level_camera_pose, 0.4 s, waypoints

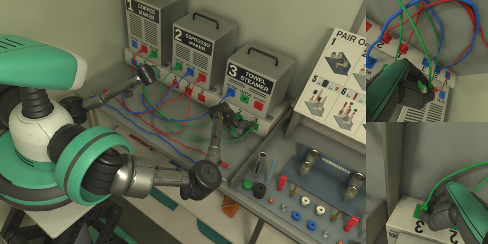R 318 942 926, 86 22 46, -19 98 -10, 0, tips 19 39 122, 17 62 126, 7 45 62, -10 43 56, -22 42 51. L -151 814 1122, -50 10 86, -57 -79 -24, 3, tips 15 -35 124, 15 -60 126, 7 -45 62, -10 -43 56, -22 -42 51. Base. Camera 983, 3 71 71, 100 -4 0
R579736482586522546481598490000t500500500i500500500m500500500r500500500l500500500 L462703531450510586443421476003t500500500i500500500m500500500r500500500l500500500 B500500500

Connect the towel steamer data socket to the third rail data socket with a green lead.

R579736481586521547481598490000t500523489i503470487r500499500 L463704531450510586443421476000t501491497i501510497
